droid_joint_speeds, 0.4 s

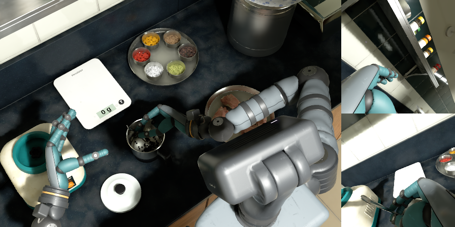R joints 71 49 -101 128 -5 -47 160, 440 11 997, 23 86 -46, 96 -28 -5, 2, tips 15 37 125, 24 53 126, 6 55 125, -10 42 58, -21 41 52. L joints 8 21 23 118 103 -59 34, 424 161 1180, 8 -99 14, -97 -11 -23, 96, tips 15 12 123, 21 -106 124, 4 -106 125, -13 -107 122, -28 -104 102. Torso joints 764. Camera -75 298 2132, 39 -29 -87, -58 -81 1

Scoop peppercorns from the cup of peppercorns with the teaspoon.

[-0.82, 0.16, 0.59, -0.14, -0.75, 0.46, 0.42, 1.00, 0.000, 0.000, 0.000, 0.000, 0.000, 0.000, 0.000, 0.000, 0.000, 0.000, 0.000, 0.000, 0.000, 0.000, 0.000, 0.00, 0.00, 0.00, -0.01, 0.00, 0.00, -0.01, 0.00, 0.000, 0.000, 0.000, 0.000, 0.000, 0.000, 0.000, 0.000, 0.000, 0.000, 0.000, 0.000, 0.000, 0.000, 0.000, 0.002]
